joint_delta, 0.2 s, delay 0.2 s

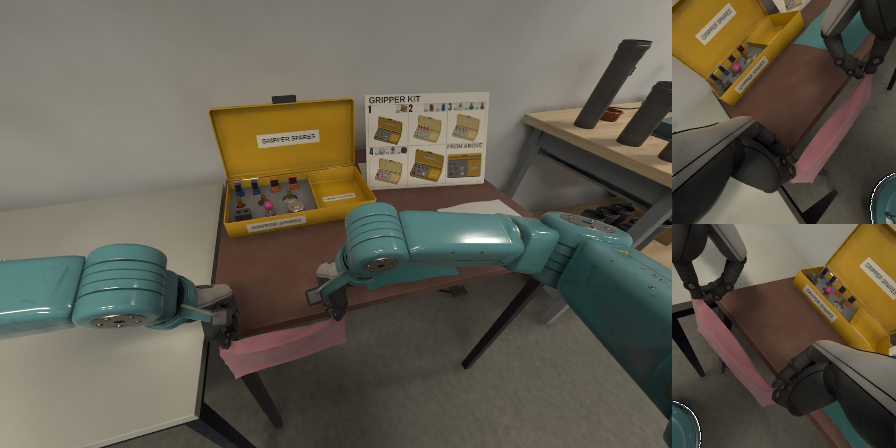R joints 76 35 -76 125 56 -92 73, 407 -82 67, -30 1 -95, 93 21 -29, 0, tips 15 43 122, 22 55 125, 4 54 124. L joints 101 41 -103 128 64 -72 81, 406 109 66, -30 0 -95, -93 20 29, 0, tips 16 -43 122, 22 -54 125, 4 -53 123. Torso joints 256. Base. Head -14 41. Camera 170 -21 498, 73 -19 -66, -25 -97 0

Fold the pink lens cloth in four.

R490486496413509538438500t502513494i498489496m501496498 L487478483413523544441500t502487494i498510496m500501500 T499 B500500500 E499500
